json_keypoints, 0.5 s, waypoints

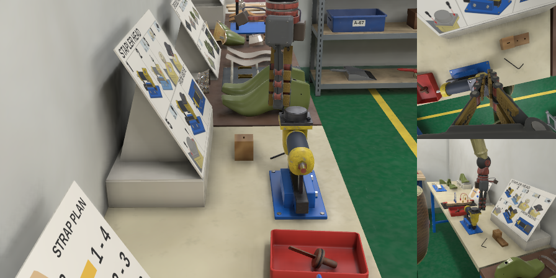R 528 66 980, 2 0 -100, -18 -98 0, 6. Base. Camera 583 1171 1355, 8 -92 -39, -100 -7 -3
{"arm": {"points": [526.2, 66.5, 1100.4, 530.4, 79.2, 980.4, 525.8, 53.3, 980.4]}, "base": [0.0, 0.0, 0.000]}

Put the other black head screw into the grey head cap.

{"arm": {"points": [527.5, 66.4, 1097.5, 531.2, 75.9, 977.5, 527.7, 56.2, 977.5]}, "base": [0.0, 0.1, 0.000]}
